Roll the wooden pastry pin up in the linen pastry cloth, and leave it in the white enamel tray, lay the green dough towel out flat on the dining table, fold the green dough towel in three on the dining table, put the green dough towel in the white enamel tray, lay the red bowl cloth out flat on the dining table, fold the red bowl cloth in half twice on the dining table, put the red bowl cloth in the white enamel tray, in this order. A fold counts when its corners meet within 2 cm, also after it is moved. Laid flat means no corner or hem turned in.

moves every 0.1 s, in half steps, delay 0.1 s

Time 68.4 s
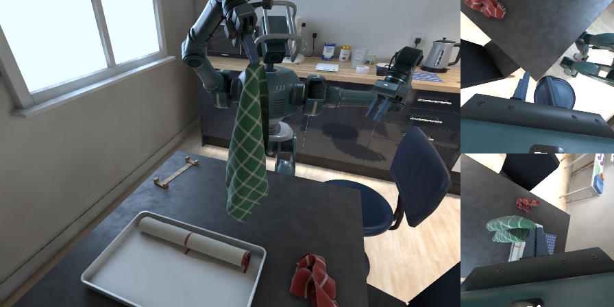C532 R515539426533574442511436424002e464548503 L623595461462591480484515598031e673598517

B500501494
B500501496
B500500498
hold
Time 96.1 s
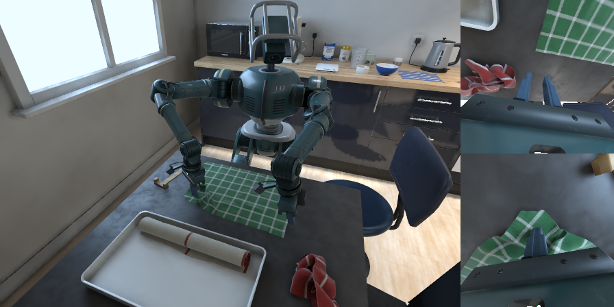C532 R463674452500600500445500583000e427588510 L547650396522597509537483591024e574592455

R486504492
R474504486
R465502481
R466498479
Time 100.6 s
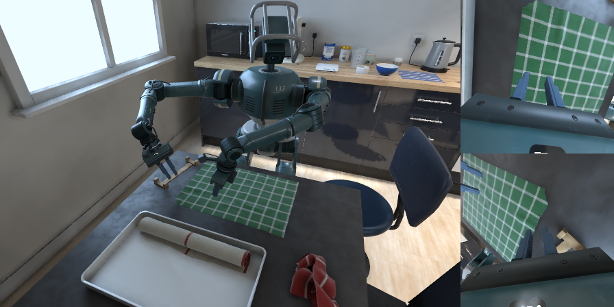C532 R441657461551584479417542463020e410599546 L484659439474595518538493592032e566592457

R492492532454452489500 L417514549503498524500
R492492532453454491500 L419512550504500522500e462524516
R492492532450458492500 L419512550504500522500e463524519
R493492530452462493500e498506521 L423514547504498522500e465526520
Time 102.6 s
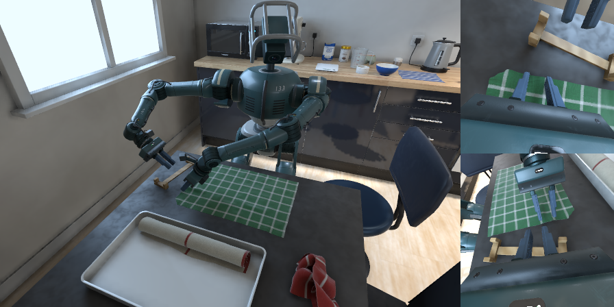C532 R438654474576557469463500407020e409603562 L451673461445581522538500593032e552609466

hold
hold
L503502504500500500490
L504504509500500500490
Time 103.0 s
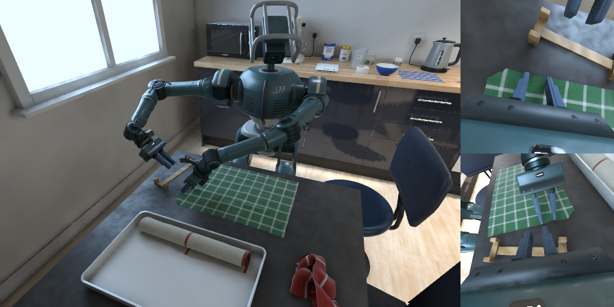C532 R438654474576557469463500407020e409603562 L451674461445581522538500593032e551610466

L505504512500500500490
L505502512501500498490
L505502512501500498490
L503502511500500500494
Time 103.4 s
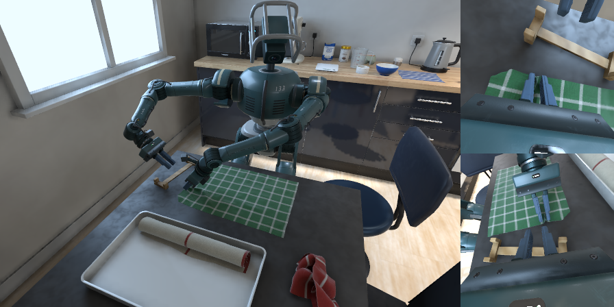C532 R438654474576557469463500407020e409603562 L452674463445581522537500593011e553609465

L502500508500500500495
L503498504
L500494500
L500492500
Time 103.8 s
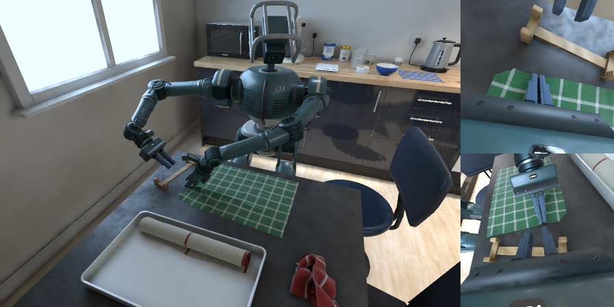C532 R438654474576557469463500407020e409603562 L453674464445581522537500593003e554608464

L500494500
hold
hold
L502492501
L507484504
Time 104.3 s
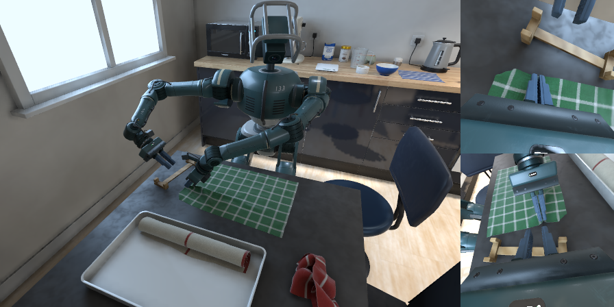C532 R438654474576557469463500407020e409603562 L453673464445581522537500593003e554607464

L513470505
L520458506
L524448506
L527444510
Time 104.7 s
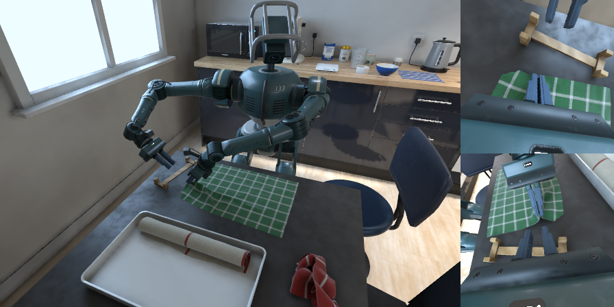C532 R438654474576557469463500407020e409603562 L455667465445581522537500593003e557602462

L525446509
L523452508
L517464507
L511476506
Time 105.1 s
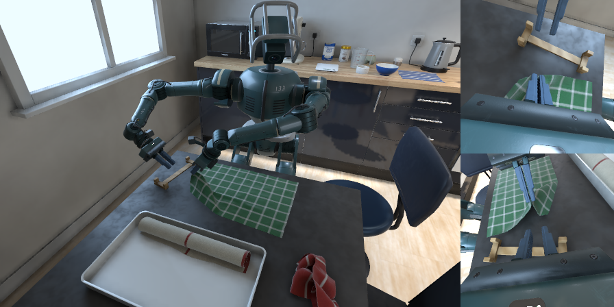C532 R438654474576557469463500407020e409603562 L460656467445581522537500593003e563593459

L504490502
hold
hold
hold
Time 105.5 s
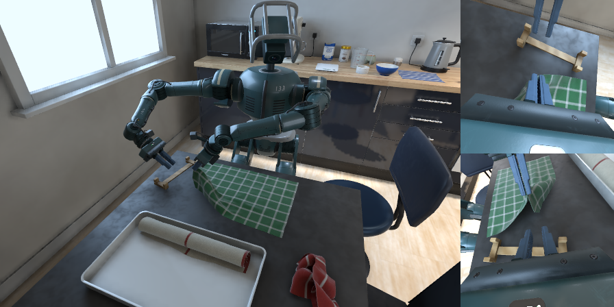C532 R438654474576557469463500407020e409603562 L462653467445581522537500593003e565591458

hold
hold
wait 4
R507502499500506500496
R517506498499512502500
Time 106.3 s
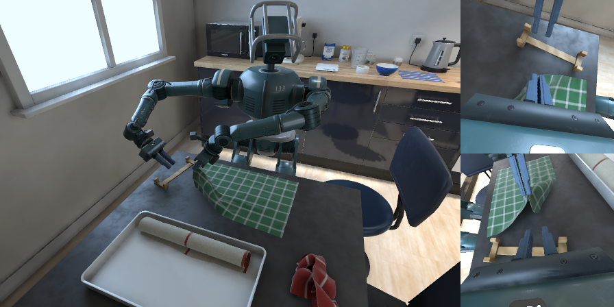C532 R438654474576557469462500407020e409603562 L462653467446581522537500593003e565591458

R531512496499524502500
R544516494499534502500
R553518494498544499500
R557516494496546495500
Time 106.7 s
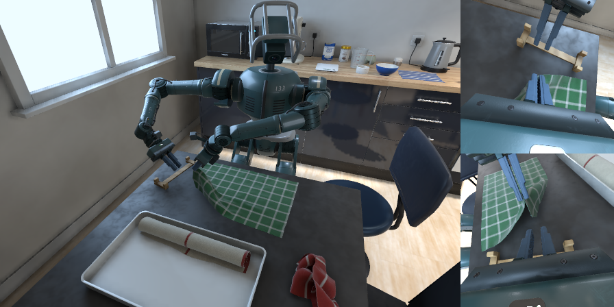C532 R446656473568558455445499416016e409602568 L462653467446581522537500593003e565591458

R556516493493544492500
R551516493491540491500
R537512495492530494500
R522506498494518494500
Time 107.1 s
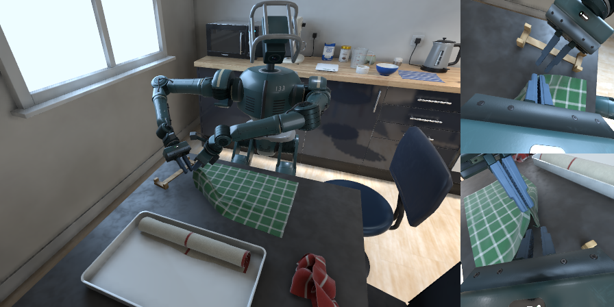C532 R457660472554552434423500437016e410602575 L462653467446581522537500593003e565591458

R510502498
hold
hold
hold
R502496492
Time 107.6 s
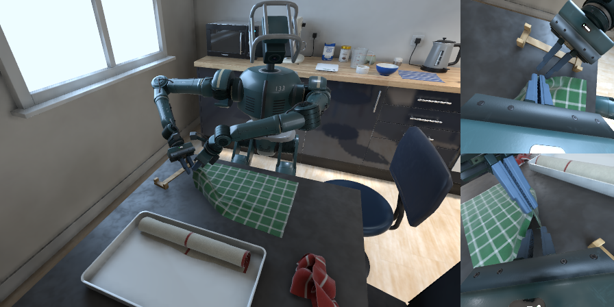C532 R459660472551550430419500441016e410602575 L462653467446581522537500593003e565591458

R504496484
R509502475
R516510470
R521516468
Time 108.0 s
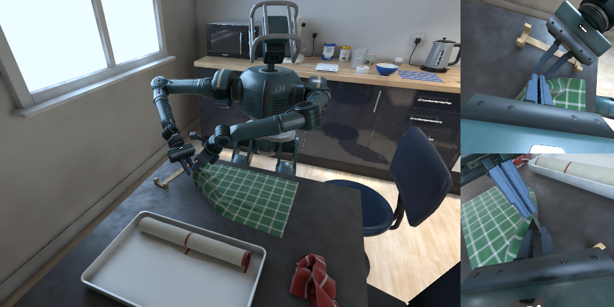C532 R460660469551550430419500441016e410603572 L462653467446581522537500593003e565591458

R522520471
R517518477
R512512482
R507506490
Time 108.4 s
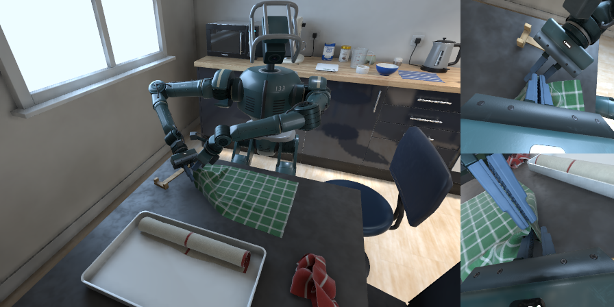C532 R464664463551550430419500441016e409605564 L462653467446581522537500593003e565591458

hold
hold
R500500500500500500491
R500502500
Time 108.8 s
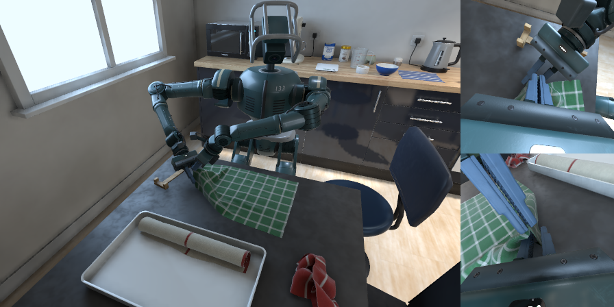C532 R465665461551550430419500441016e409606562 L462653467446581522537500593003e565591458

hold
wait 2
R500502500
R499504502
R496506503
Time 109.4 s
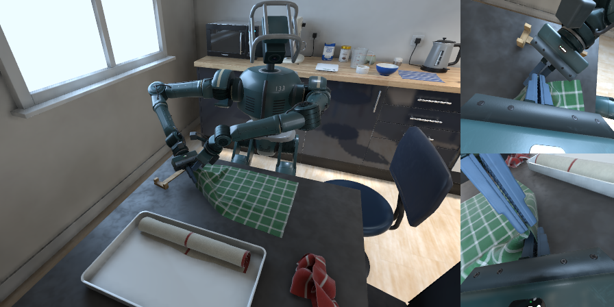C532 R465665461551550430419500441004e409606562 L462653467446581522537500593003e565591458

R495508504
R494514506
R492518507
R491520509
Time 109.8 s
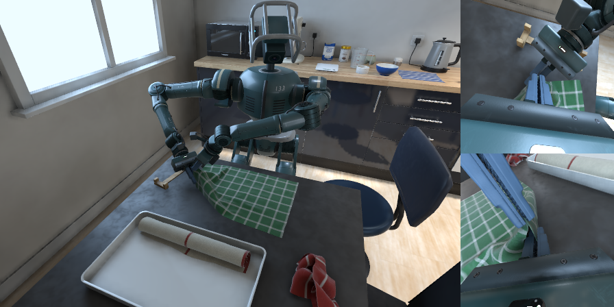C532 R464667462551550430419500441004e409607562 L462653467446581522537500593003e565591458

R491518509
R494516508
R495512504
hold
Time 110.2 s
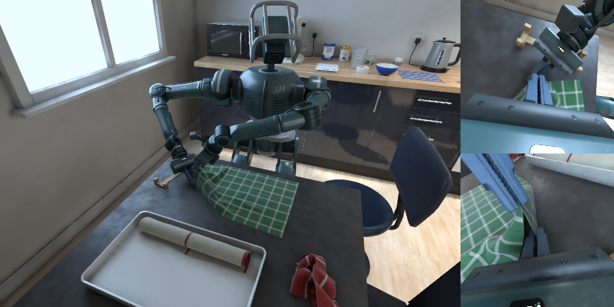C532 R463670464552550430419500441004e409609564 L462653467446581522537500593003e565591458

hold
R499500502
hold
R500500500
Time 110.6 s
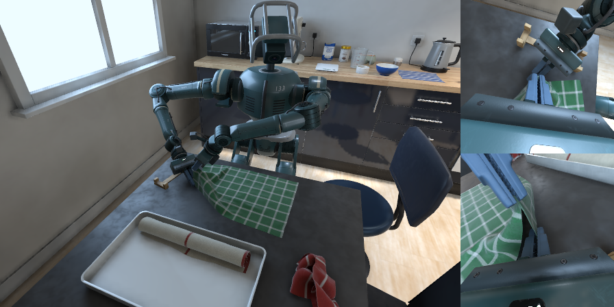C532 R462671464551550430419500441004e409609564 L462653467446581522537500593003e565591458

hold
hold
hold
R504500497
R506500494
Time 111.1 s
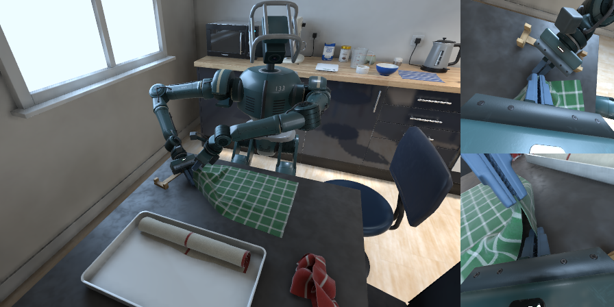C532 R462671464551550430419500441004e409609564 L462653467446581522537500593003e565591458

R507500490
R507500490
hold
hold
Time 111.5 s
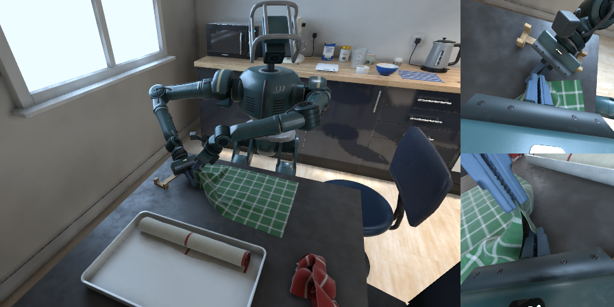C532 R464671462551550430419500441004e409610562 L462653467446581522537500593003e565591458

hold
R500500500500500500495
hold
hold
hold
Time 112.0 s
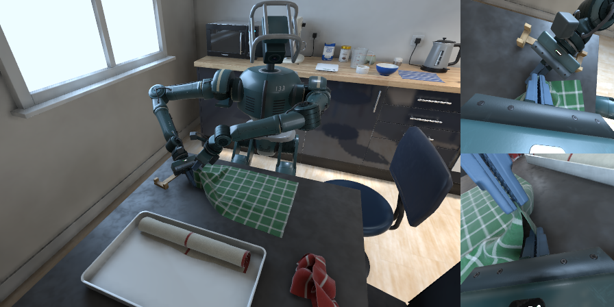C532 R464671462551550430419500441002e409610562 L462653467446581522537500593003e565591458

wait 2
L503506499
L506514497
L508518498
L506516497500500500513
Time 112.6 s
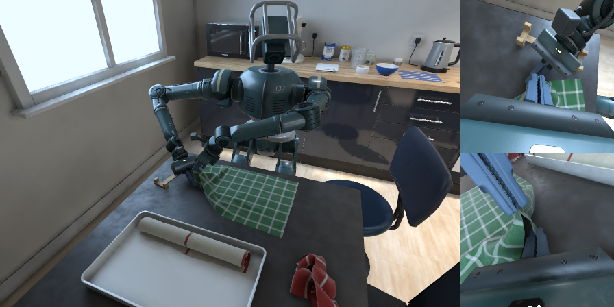C532 R464671462551550430419500441002e409610562 L462654467446581522538500593003e565592458

L505508498
L506502497500500500514
L506494497
L508488498
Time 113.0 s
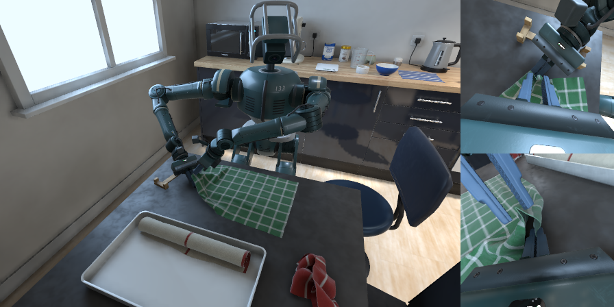C532 R464671462551550430419500441002e409610562 L464657467446581522537500593020e566593457

L514486496
L520484492
L535474485e537476490
R500500500501500503500 L552464478498500499516e551464489
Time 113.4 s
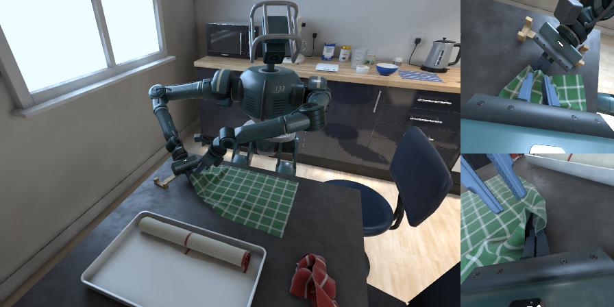C532 R464671462551550430419500441002e409610562 L466654465446581522537500593020e569591456

R499496497501496512500 L566462465492506498500
R498492495499490520500 L570466458484514496500
R496488491498484529500 L568476452477522492500
R493488492499480536500 L564486448470528489500
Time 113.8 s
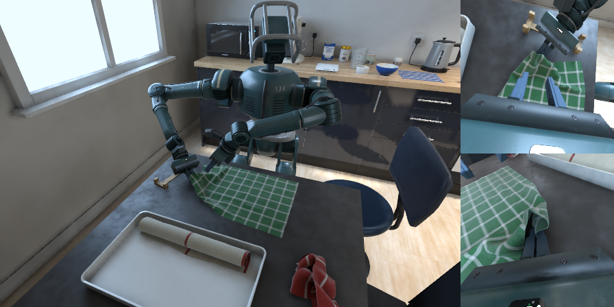C532 R464670462550553431421494438002e409607560 L479647459447583520542505591036e581584454

R490484488500476543500 L565492442467532485500
R489482487501472548500 L571492434464538483500
R488480484504466552500 L576492429460542481500
R486480484506462553500 L577492428461544479500
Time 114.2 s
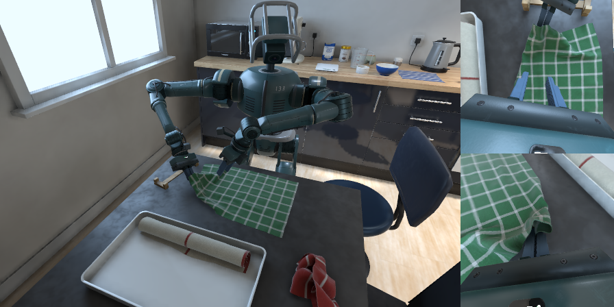C532 R462668460543567439438473427002e409601555 L493644447459591510562520576036e588580454

R487484482505460550500 L567492438468538479500e520480504
R487490482504456548500 L549494454479528484500e513482505
R485494481506452544500 L531496471487518491500
R484498480509450543500 L514500487494508494500
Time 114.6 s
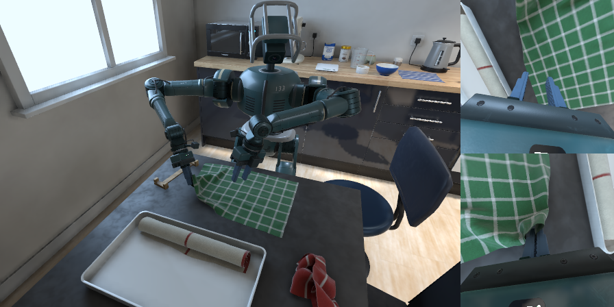C532 R459664456530582452474459413002e410596546 L507642434472596498583525551036e594577454

R484502478509448539500
R484504478511446535500
R483502477512444533500 L499500502500500500500
R483502477513442532500e526484439
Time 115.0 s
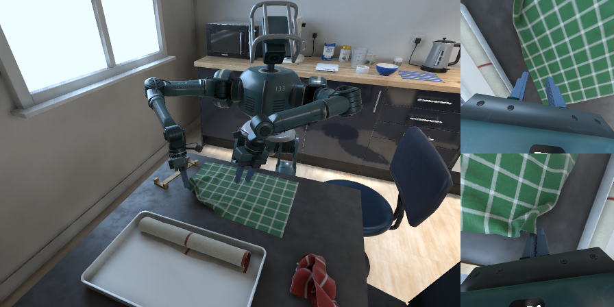C532 R455665452521592468520464409002e413593534 L508642432474597496585524547036e594576454

R483504477515442528500e527482444
R483504477515440526500
R484504478515440524500
R487504482512438520500
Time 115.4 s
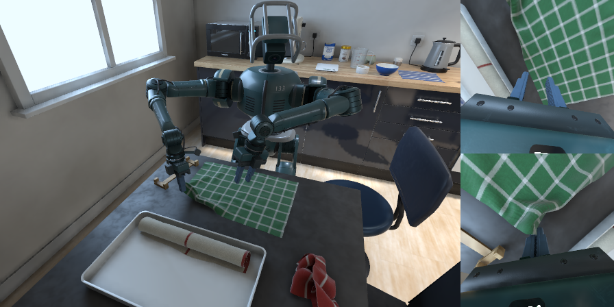C532 R452665447511598484562481424002e419590522 L508643432475597496585524547036e594576454

R488504484509438516500 L500500500
R490506488508434511500
R492506489505434507500
R492508489503434506500
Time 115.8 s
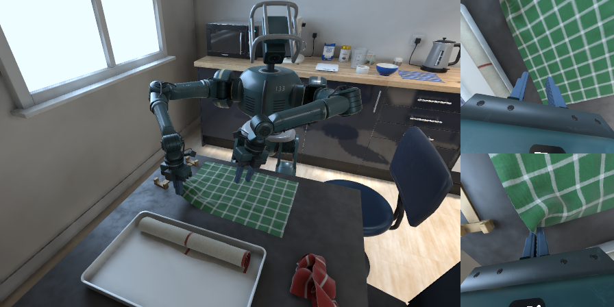C532 R449666444504600495591494458002e423591515 L508642432474597496585524547036e594576455

R494506490503436506500e512498486
R495506493503438506500
R495504493504450505500
R496504495504466502500
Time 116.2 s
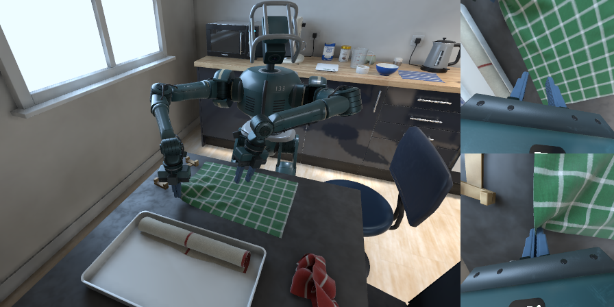C532 R448667442501600498600499503002e426592511 L508642432474597496585524547036e594576454

R497502496502480501500
hold
hold
hold
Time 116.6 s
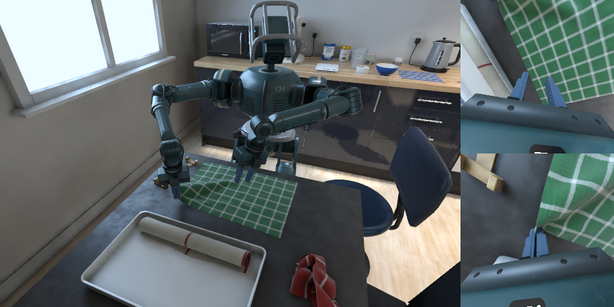C532 R447668441500600500598500520002e427593510 L508642432474597496585524547036e594576454

R500500500496506498500
R499502502494514494500
R497504501491530491500
R496506500487544486500
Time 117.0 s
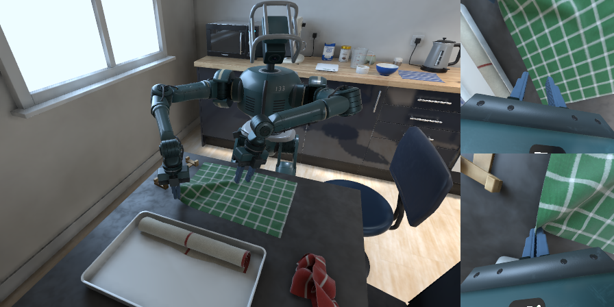C532 R447668441501600498599499516002e426593511 L508642432474597496585524547036e594576454

R496508500484552483500
R495510502484556478500
R495510502486558475500
R495508502487558473500
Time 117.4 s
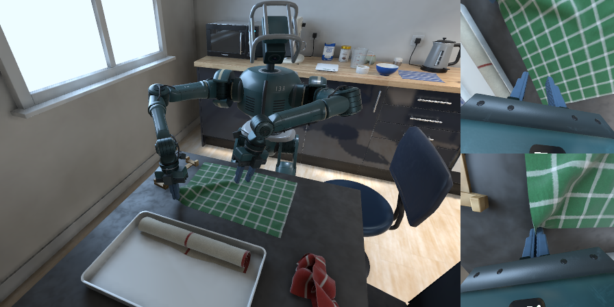C532 R447670441510598486597487481002e421595518 L508642432474597496585524547036e594576454

R496506500490558472500
R496508500491556470500e482510534
R496508500492552468500e484508534
R496508503494546472500
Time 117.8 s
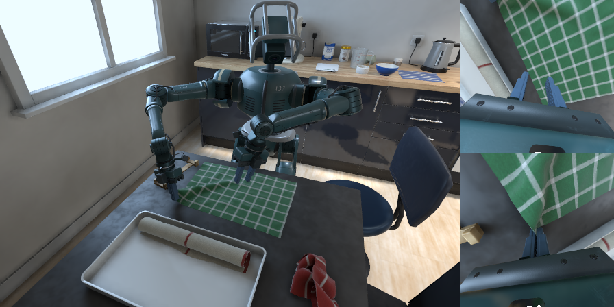C532 R446671441521594472577466446002e416598526 L508642432474597496585524547036e594576454

R496506503496534478500
R497502501499520486510
R496500503499510493508
R494496503499504497511
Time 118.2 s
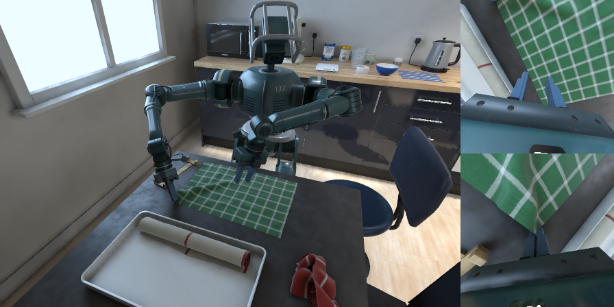C532 R445672441528589463556454431002e414599531 L508642432474597496585524547036e594576455

R492496507
R489498508
R488498510
R486500513
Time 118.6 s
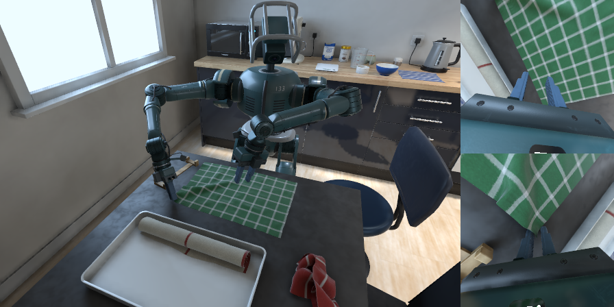C532 R443672442528588462553453429016e413599533 L508642432474597496585524547036e594576455

R482498517502502501500
R476494519504506500508
R481480515511518497500
R488468510518530496500
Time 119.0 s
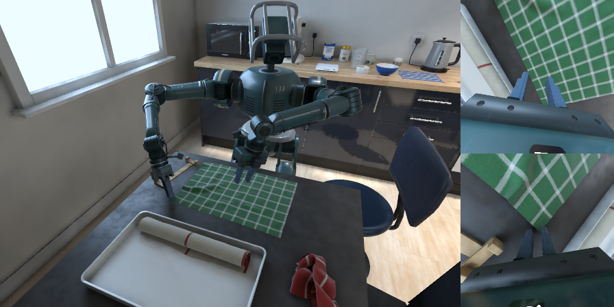C532 R440671446528589463552454428016e412599536 L508642432474597496585524547036e594576455

R496458503523540494500
R500454500525544495500
R500450500527548496500
R503452499526546498500e513460475
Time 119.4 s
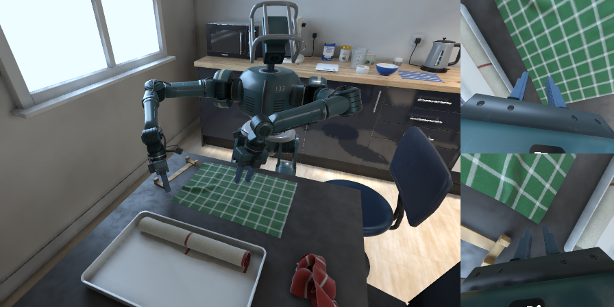C532 R438663447522593470529465411024e413595535 L508642432474597496585524547036e594576455

R501464498519536499500e511470479
R500476500512524499500
R499490502506512501500
R501496498502504501500
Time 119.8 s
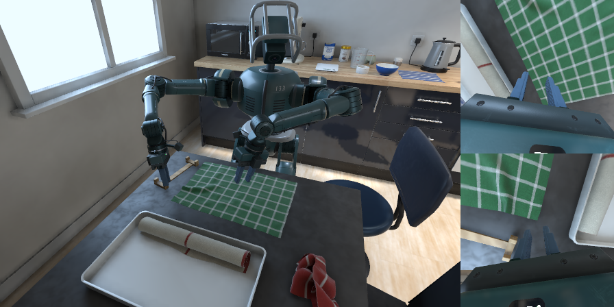C532 R438656447516596479503478403024e415589531 L508642432474597496585524547036e594576454

hold
R500500500
R501500503500500500532
R506506506504506500500
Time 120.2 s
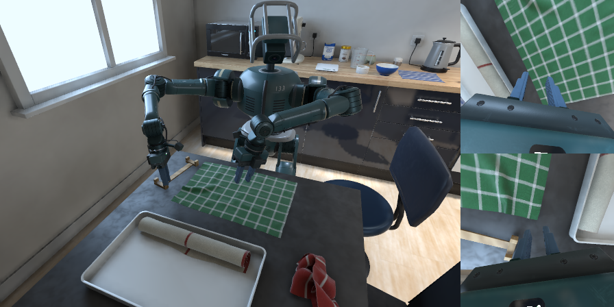C532 R438655447515597479502479402024e415589530 L508642432474597496585524547036e594576454

R516514513508514502500
R532526526515526506500
R546536538521538507500
R553544544524544510500
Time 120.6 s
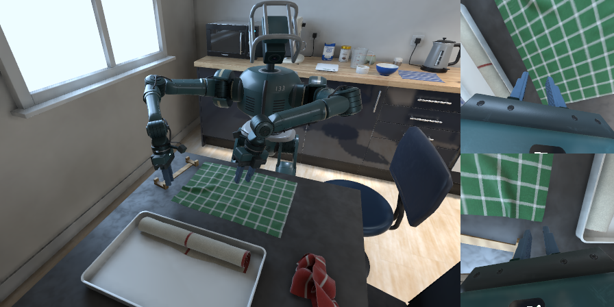C532 R441658450512598484492485402024e416588529 L508642432474597496585524547036e594576454

R551548545523544512500
R540546535518534509500
R528544524511524506500e515502472
R514538512505512503500
